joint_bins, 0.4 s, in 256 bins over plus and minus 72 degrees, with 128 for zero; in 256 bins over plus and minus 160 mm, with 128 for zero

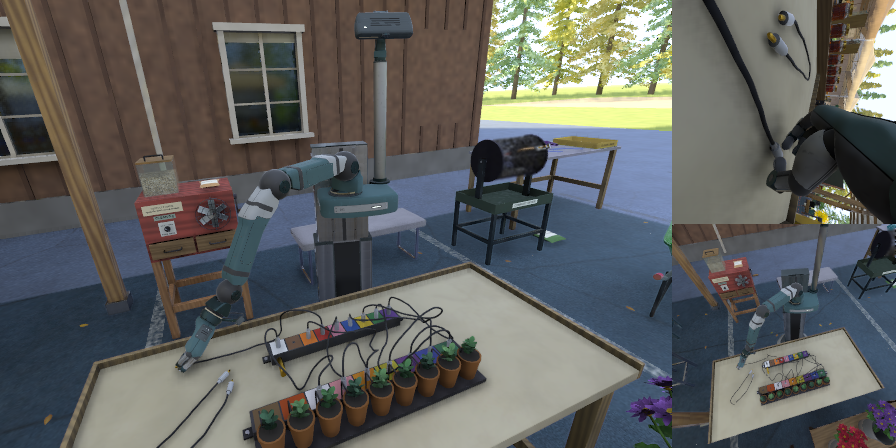R joints 49 83 65 -23 -58, 528 -561 13, -8 -68 -73, 99 -10 -1, 7, tips 17 30 107, 18 61 108, 6 43 74. Torso joints 792. Base. Camera 1317 -181 712, -93 10 -37, 13 99 -5

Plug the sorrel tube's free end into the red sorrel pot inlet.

128 131 125 128 128 6 128 130 127 129 123 126 128 128 126 128 128 128 128
